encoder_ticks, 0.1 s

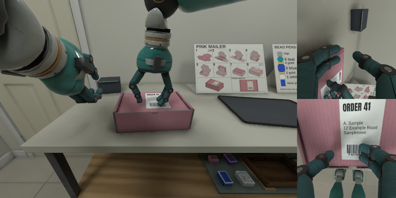R joints 97 37 -79 92 -95 76 -19, 497 -5 916, 13 9 -99, 8 -99 -8, 46, tips 0 -32 146, 12 31 147, -12 31 148. L joints 110 52 -115 139 -158 91 131, 476 145 971, 86 7 -50, 50 4 87, 22, tips 0 20 145, 12 -19 147, -12 -19 147. Torso joints 470. Base. Head 0 25. Camera 200 0 1053, 91 0 -42, 0 -100 0
3146,2472,1146,3091,962,2910,1831,46,0,-32,146,12,31,147,-12,31,148,3305,2645,743,3628,252,3078,3537,22,0,20,145,12,-19,147,-12,-19,147,470,0,0,2048,2047,2331

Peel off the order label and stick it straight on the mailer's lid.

3172,2493,1169,3112,990,2935,1837,83,0,-49,146,12,48,147,-12,55,147,3311,2673,739,3637,246,3062,3525,63,0,42,145,12,-40,147,-12,-40,147,470,0,0,2048,2047,2331
